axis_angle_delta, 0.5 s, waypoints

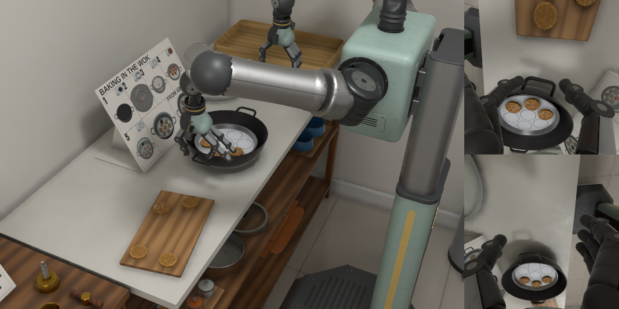R 455 -264 203, 0 0 -100, -100 -1 0, 104, tips 0 -62 145, 23 60 146, 0 60 146, -23 60 146. L 498 237 138, -2 -1 -100, 98 20 -2, 51, tips 0 35 145, 23 -103 129, 0 -33 147, -23 -103 129. Base. Camera -202 1440 1150, 35 -72 -59, -89 -45 1

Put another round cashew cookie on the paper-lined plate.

right position: 0.0 0.0 0.0; gripper: 10.4; thumb: 0.0 -0.1 0.0; index: 0.0 -0.1 0.0; middle: 0.0 -0.1 0.0; ring: 0.0 -0.1 0.0
left position: 2.7 9.6 -3.1; rotation: 0.02 -0.02 -1.00 28.9; gripper: 5.0; thumb: 0.0 0.1 0.0; index: 0.0 0.1 0.0; middle: 0.0 0.0 0.0; ring: 0.0 0.0 0.0
base: 0.0 0.0 0.0
